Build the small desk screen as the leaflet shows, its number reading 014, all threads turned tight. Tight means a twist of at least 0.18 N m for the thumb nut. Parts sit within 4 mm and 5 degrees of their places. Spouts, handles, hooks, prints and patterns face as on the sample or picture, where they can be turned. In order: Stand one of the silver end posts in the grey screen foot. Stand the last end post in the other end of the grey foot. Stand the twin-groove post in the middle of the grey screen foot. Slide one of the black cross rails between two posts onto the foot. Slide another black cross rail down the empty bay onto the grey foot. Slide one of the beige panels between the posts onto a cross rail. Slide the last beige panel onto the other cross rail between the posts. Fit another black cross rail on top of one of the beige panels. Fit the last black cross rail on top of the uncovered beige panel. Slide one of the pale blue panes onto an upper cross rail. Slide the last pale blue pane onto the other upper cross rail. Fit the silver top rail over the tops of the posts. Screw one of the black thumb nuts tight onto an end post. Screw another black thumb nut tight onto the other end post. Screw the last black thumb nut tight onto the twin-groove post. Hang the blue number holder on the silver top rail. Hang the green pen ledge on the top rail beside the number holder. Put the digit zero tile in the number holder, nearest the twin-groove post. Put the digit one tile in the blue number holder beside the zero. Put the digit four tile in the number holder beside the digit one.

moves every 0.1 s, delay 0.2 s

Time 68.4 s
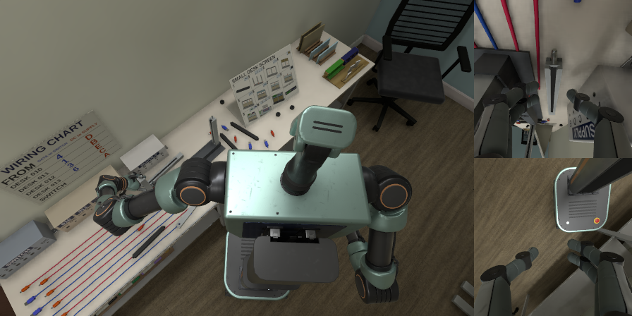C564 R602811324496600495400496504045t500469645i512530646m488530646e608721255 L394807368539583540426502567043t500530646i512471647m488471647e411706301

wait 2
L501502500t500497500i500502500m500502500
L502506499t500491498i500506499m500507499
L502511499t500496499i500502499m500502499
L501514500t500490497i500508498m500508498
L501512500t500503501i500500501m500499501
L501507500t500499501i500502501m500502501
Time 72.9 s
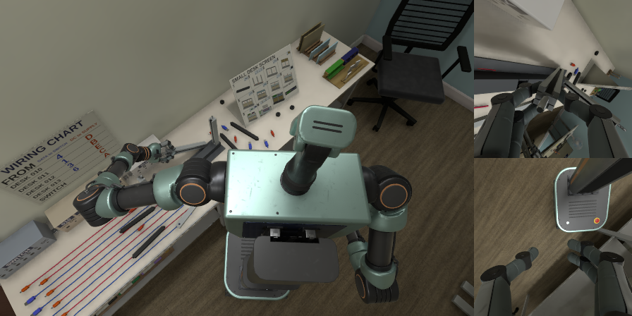C564 R602811325496600495400496504045t500469645i512530646m488530646e608721255 L428779395552573544527437573008t500513644i512480646m488497642e403691305

L519482511513515506500t500474485i500531486m500506497
L519482511513514506500t500473484i500533485m500506497
L519482510512514506500t500473484i500534484m500505498
L519482511513515507500t500473484
L519483511513515507500
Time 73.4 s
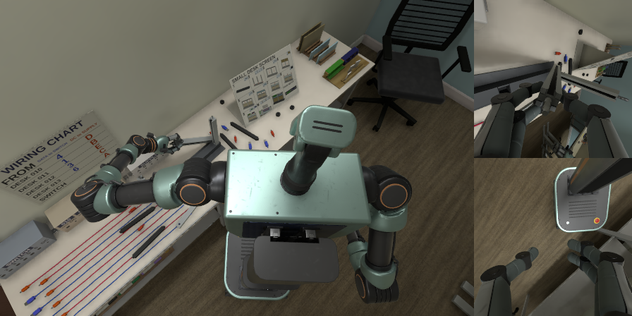C564 R602811325496600495400496504045t500469645i512530646m488530646e608721255 L437771401556569545551428547005t500512644i512480646m488500641e402688307

L519482511513514506500i500535484m500502499
L519482510513514505500
L519483510513513505500
L517485509511512505500
L514488507509510504500
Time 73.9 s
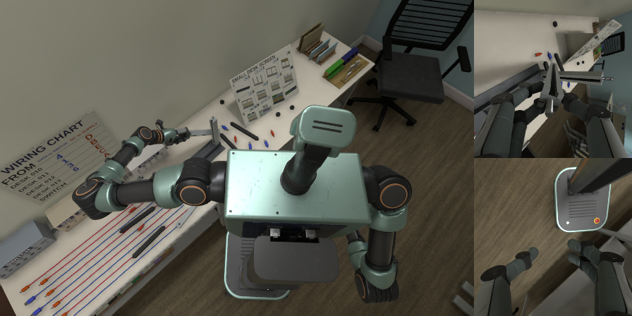C564 R602811325496600495400496504045t500469645i512530646m488530646e608721255 L447762408559566546569429515005t500512644i512480646m488501641e402690309

L509492504506506502500
L505496501503503501500
hold
L502498499i500535483m500501500
hold
